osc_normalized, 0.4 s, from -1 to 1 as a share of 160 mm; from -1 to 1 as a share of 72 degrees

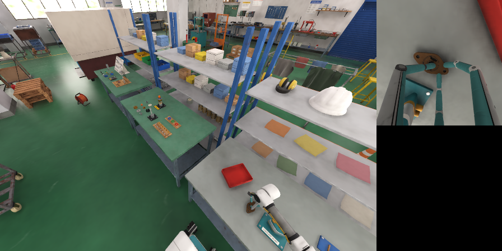R 565 -119 872, 0 0 -100, 100 -6 0, 27, tips 0 -18 197, 17 10 198, -18 10 198. Base. Camera 38 50 1986, 50 50 -71, 71 -71 -1

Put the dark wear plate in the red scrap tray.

[0.072, 0.151, 0.283, 0.000, 0.000, 0.000, 0.53, 0.000, 0.007, 0.000, 0.000, -0.006, -0.006, 0.006, -0.006, -0.006, 0.000, 0.000, 0.000]
